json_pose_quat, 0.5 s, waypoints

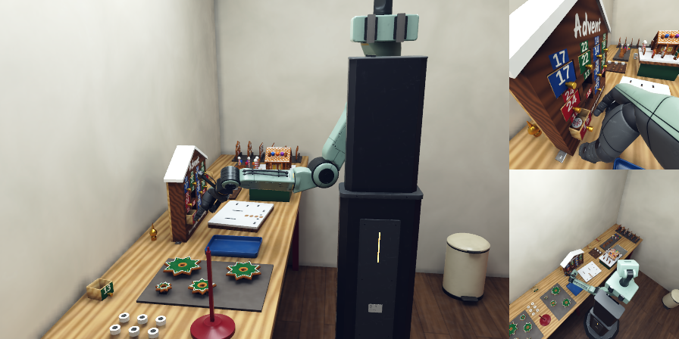R 45 669 959, -8 57 -81, 100 5 -7, 43, tips 19 14 149, 19 98 150, 8 52 89, -13 49 79. Base. Camera -1558 207 1611, 95 14 -28, 14 -99 -2
{"arm": {"position": [0.045, 0.669, 0.959], "rotation": [0.243, -0.665, -0.682, -0.185], "gripper": 0.043, "thumb": [0.019, 0.014, 0.149], "index": [0.019, 0.098, 0.150], "middle": [0.008, 0.052, 0.089], "ring": [-0.013, 0.049, 0.079]}, "base": [0.000, 0.000, 0.000]}

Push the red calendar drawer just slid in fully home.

{"arm": {"position": [0.021, 0.684, 0.959], "rotation": [0.243, -0.664, -0.683, -0.182], "gripper": 0.042, "index": [0.019, 0.099, 0.150], "middle": [0.008, 0.053, 0.089], "ring": [-0.013, 0.048, 0.079]}}
